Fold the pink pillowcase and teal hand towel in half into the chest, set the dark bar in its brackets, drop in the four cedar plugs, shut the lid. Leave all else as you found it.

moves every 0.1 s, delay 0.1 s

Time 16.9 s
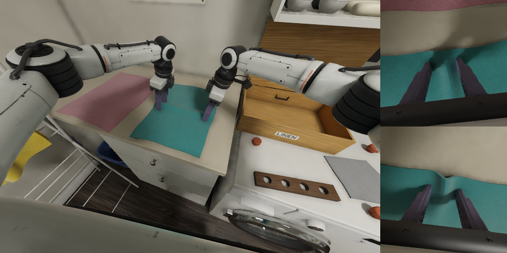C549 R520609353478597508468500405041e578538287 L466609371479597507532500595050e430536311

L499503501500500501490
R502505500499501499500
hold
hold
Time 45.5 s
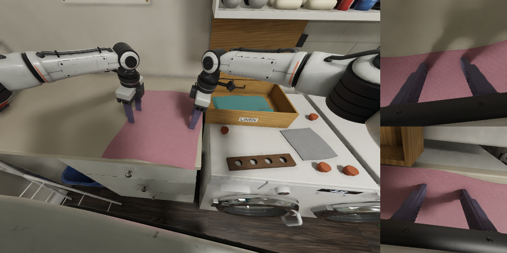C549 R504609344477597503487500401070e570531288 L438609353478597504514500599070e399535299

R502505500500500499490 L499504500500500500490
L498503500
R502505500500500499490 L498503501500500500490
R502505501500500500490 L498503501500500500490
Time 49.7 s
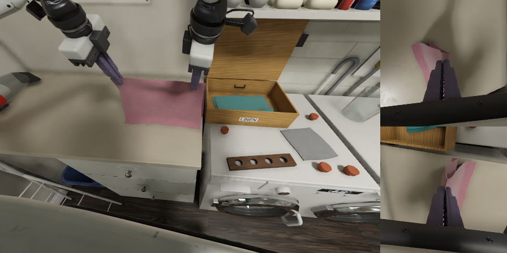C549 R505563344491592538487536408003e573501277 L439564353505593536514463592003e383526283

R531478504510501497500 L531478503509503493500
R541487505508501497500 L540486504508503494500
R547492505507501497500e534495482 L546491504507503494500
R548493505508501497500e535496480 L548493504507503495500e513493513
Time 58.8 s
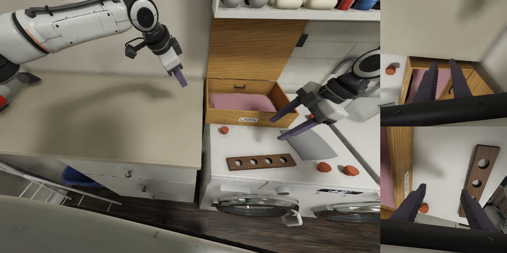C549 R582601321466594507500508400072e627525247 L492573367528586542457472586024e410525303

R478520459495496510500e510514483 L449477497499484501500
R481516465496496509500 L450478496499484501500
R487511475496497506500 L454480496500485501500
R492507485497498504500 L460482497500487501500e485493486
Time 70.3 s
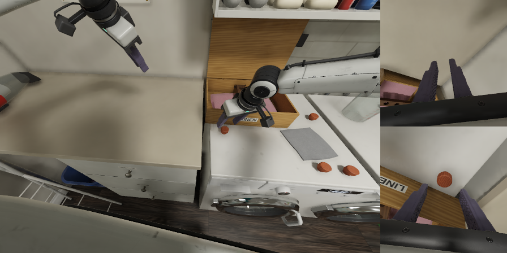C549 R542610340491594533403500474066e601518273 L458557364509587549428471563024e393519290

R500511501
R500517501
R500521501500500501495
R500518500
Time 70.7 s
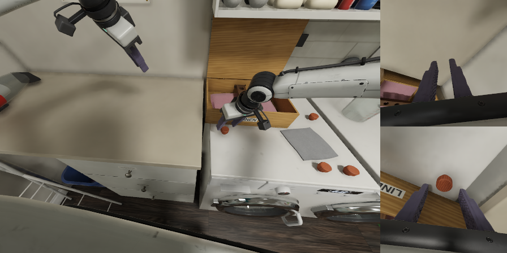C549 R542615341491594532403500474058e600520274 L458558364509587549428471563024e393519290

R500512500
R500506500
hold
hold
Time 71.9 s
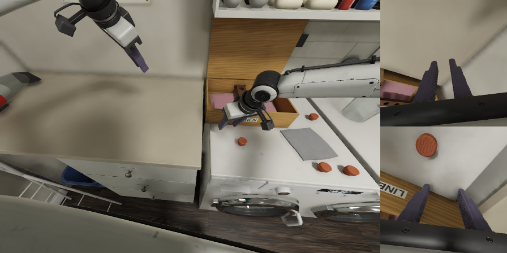C549 R544612339491594533403499474058e602519273 L458558364509587549428471563024e393519290

R528494472
R529498471
R522500477500500500500
R514500485
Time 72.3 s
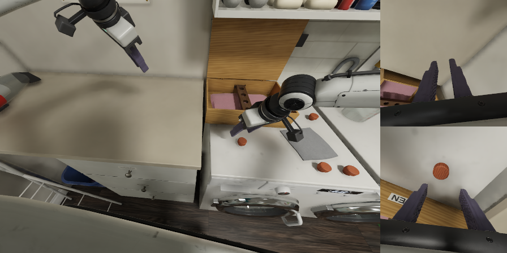C549 R555609327491594533403500474066e613517262 L458558364509587549428471564024e392519290

R507500494
hold
hold
hold
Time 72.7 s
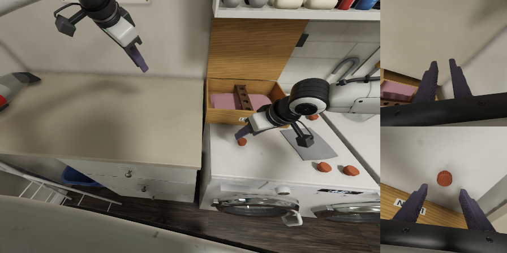C549 R558609324491594533403500474066e617517257 L458558364509587549428471563024e393519290

R500505500
R500511500500500500492
R500518500
R500522500e501517506
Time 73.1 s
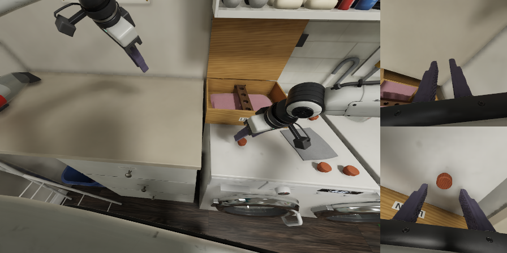C549 R558613324491594533403500474066e617518258 L458558364509587549428471563024e393519290

R500519500e503519504
R501513500500500500500e502513502
Re500505501
hold
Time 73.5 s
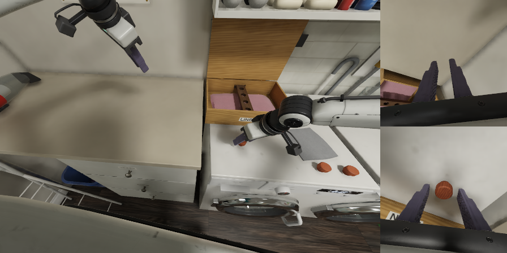C549 R558620324491594533403500474058e617525260 L458558364509587549428471563024e392519290

hold
R500500500
R500500500500500500472
hold
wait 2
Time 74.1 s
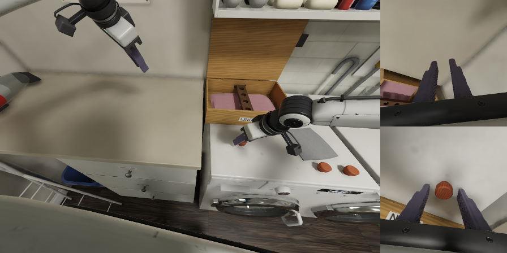C549 R558620324491594533403500474054e618525260 L458558364509587549428471563024e393519290

hold
hold
hold
R500496500500500500494
R500491501
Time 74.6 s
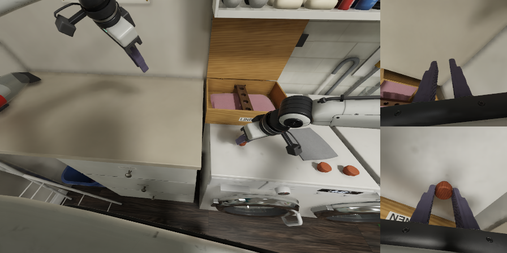C549 R558620324491594533403500474034e618525260 L458558364509587549428471563024e393519290

R501482504
R503474508500501500500
R505466514
R507461520500501500500
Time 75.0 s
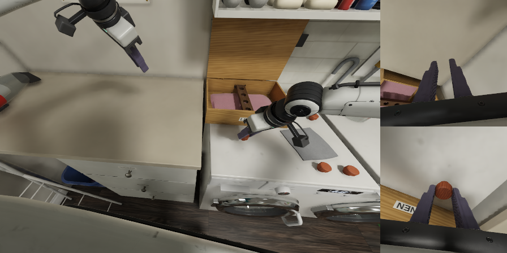C549 R559610327492594533403500475034e618522259 L458558364509587549428471563024e393519290

R509460526500502500500
R511463531500503499500
R513471536e488492510
R515480540500502500500e485496514
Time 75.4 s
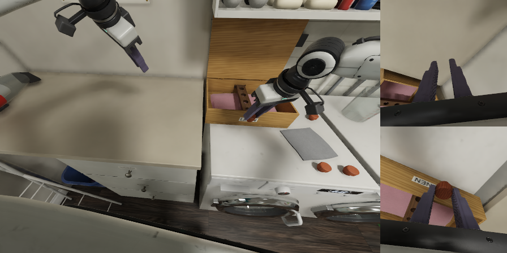C549 R563594339493594533403500478034e616517259 L458558364509587549428471563024e393519290

R516491543501503500500e483503519
R516500544501503500500e482509521
R514508538e483512520
R510512528501502499500
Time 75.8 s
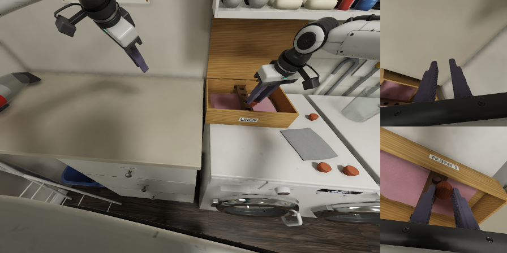C549 R570591358493594532402500481034e608518267 L458558364509587549428471563024e393519290

R506513517
R503511508
R502506503
hold
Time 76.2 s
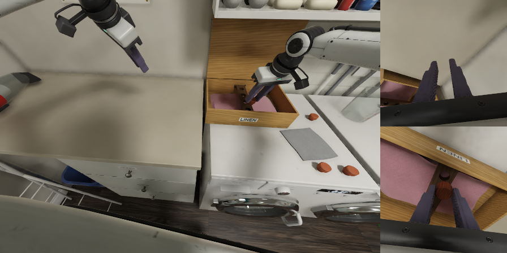C549 R572596364495594533402501482034e604523272 L458558364509587549428471563024e393519290

hold
hold
R500505500
R500511499
R500517499500501501500
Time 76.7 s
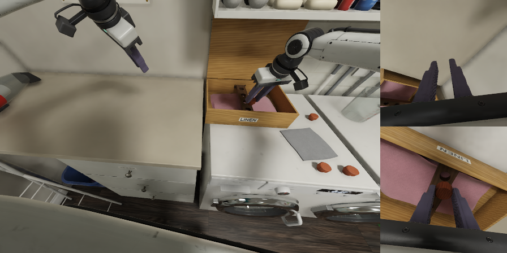C549 R572597364495594533402501482034e604524273 L458558364509587549428471563024e393519290

R500519500
R500517500
R500513500
R500510500
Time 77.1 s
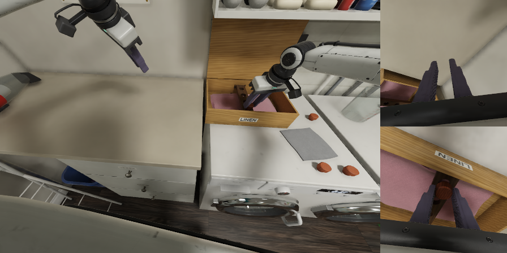C549 R572604364494594533401500483034e604527273 L458558364509587549428471563024e392519290

R500507500
R500504500
hold
hold
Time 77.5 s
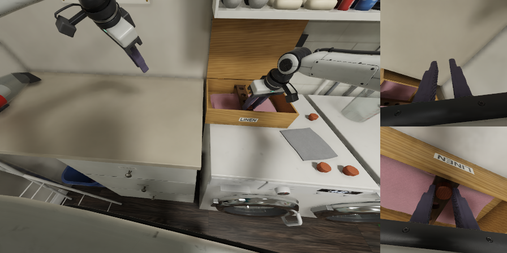C549 R572607364494594534401500483034e604529273 L458558364509587549428471563024e393519290

R500502500500500500518
hold
hold
hold
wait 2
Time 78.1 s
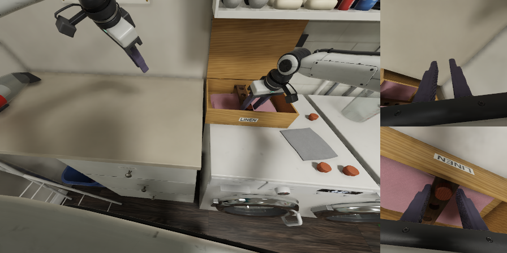C549 R572607364494594534401500483052e604529273 L458558364509587549428471563024e392519290

R500499500
R500496500
R500491500e499493499
R502483500e500489497
R506476500501501500500
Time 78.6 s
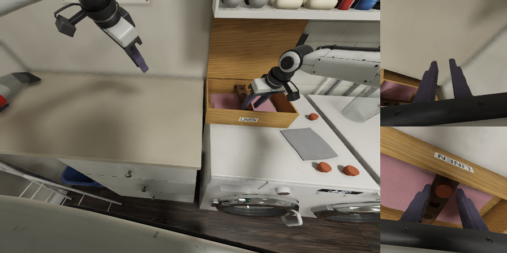C549 R572604364494594534401500483052e604527273 L458558364509587549428471563024e393519290

R516475500502503500500
R527479500504505499500
R540487500505507499500
R548494500506508500500e521499481
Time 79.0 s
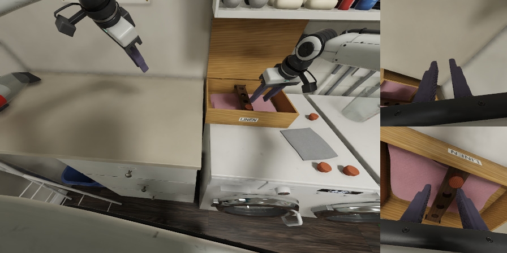C549 R581594364497592539401501489052e608523269 L458558364509587549428471564024e393519290

R553498500507508500500e522501479
R555500500507508499500e520504480
R556501500507509499500e518505480
R556500500507509499500
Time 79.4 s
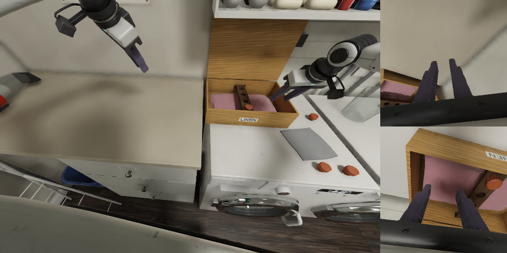C549 R605594364503588548400502502052e617524260 L458558364509587549428471563024e393519290

R555500500507509499500
R554503500507508499504
R553507500507508499500e510509487
R552512500507509499510e508511489
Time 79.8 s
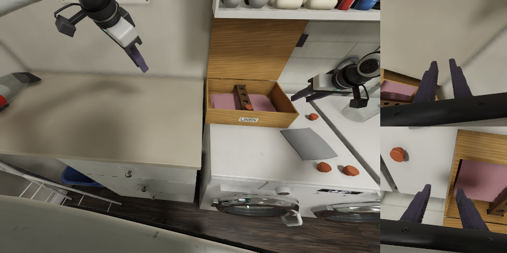C549 R629595364510582556401502515052e624528252 L458558364509587549428471564024e392519290

R550518500508509499500e507514492
R548524500507508499511e504516496
R543524500506508499500e501515499
R536520500506507499500
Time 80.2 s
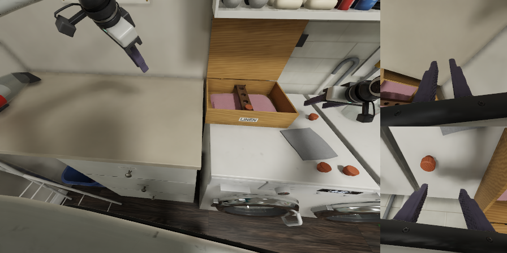C549 R651603364519576562404501528065e627533249 L458558364509587549428471563024e392519290

R525514500504505499500
R516509500503503500500
R507504501
hold
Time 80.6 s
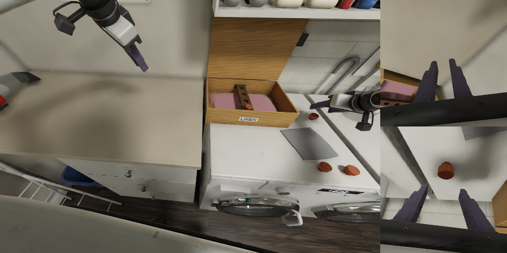C549 R661609363523572565406500534065e627538250 L458557364509587549428471563024e393519290

hold
R500500500
R500501500
R499505499
R499510499500500500493
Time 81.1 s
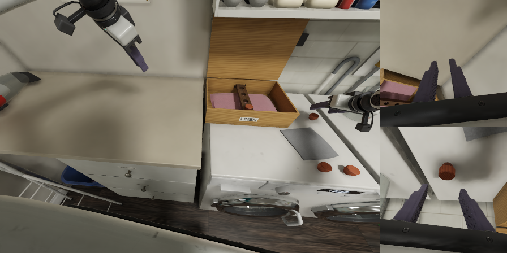C549 R661609363523572565406500534065e627539250 L458557364509587549428471563024e393519290

R499516499
R498521499
R499518500500500499500
R500512500
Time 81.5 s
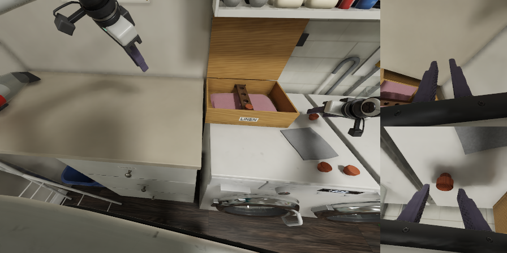C549 R661617363524572565406500534058e626542251 L458557364509587549428471563024e393519290

hold
R500501500
R500500500
hold
R500500500500500500472
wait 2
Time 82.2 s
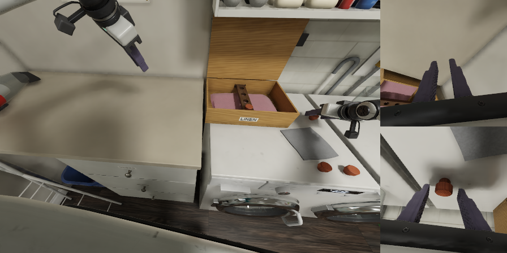C549 R661619363524572565406501534058e626543251 L458557364509587549428471563024e393519290

hold
hold
hold
R500499500
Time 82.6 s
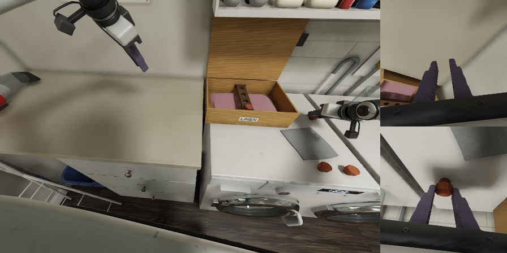C549 R661619363524572565406501534034e626543251 L458557364509587549428471563024e393519290

R500496500500500500494
R499491500
R495483502500499500500
R489475504500498500500e501484497
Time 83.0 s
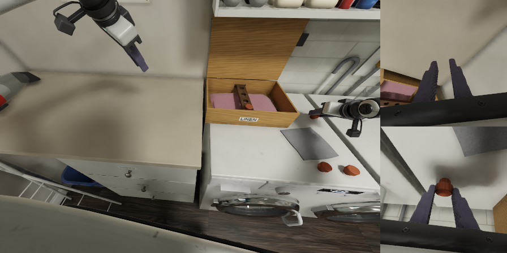C549 R660616363524572565406501534034e626542251 L458557364509587549428471563024e393519290

R480468507500496500500
R471466511499494501500
R465465513499493501500
R461466515500492500500
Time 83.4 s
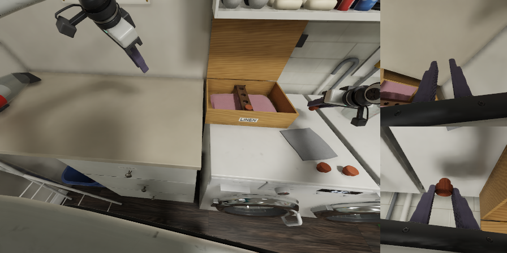C549 R650603367519572566404500527034e627536250 L458558364509587549428471563024e392519290

R458471516500491500500e494487506
R456477516500491500500e492488509
R453486518500492500500e489491513
R450494519500492500500e487495516
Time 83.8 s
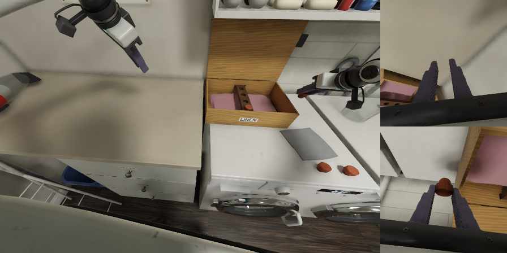C549 R631590374511572568401501515034e624530253 L458558364509587549428471563024e393519290

R449499519500491500500e486499518
R449501519501491501500e485500519
R448504519501492501500
R448506519500492500500
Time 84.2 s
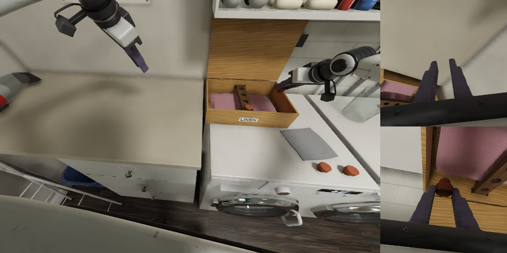C549 R609590383501572569400500502034e618529261 L458558364509587549428471563024e393519290

R448507519500492500500
R450507519500492500500e475506523
R455507517501492500500e476504520
R461506514501493500500e480508516
